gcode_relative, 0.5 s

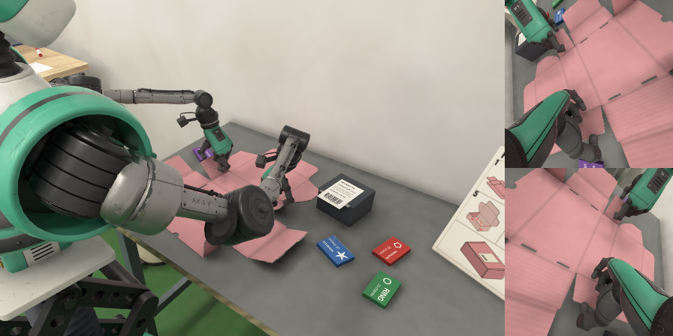R 545 -130 818, -5 -35 -93, 14 92 -35, 32, tips 16 14 108, 16 78 107, 6 43 74, -10 40 66, -21 39 60. L 547 155 817, -5 33 -94, -13 93 34, 32, tips 16 -14 108, 16 -79 108, 6 -44 74, -10 -40 66, -22 -39 59. Base. Camera -119 -643 1510, 61 56 -56, 68 -73 0

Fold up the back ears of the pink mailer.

T1 G91 G1 X1.5 Y42.5 Z20.7 A17.5 B-2.4 C-0.5 S24.5
T1 M100 (thumb) 0.4 1.2 -1.0
T2 G91 G1 X0.1 Y-42.5 Z21.7 A-17.5 B-2.1 C0.5 S24.3
T2 M100 (thumb) -1.1 -0.8 -0.9
M100 (base) -0.5 0.1 0.0
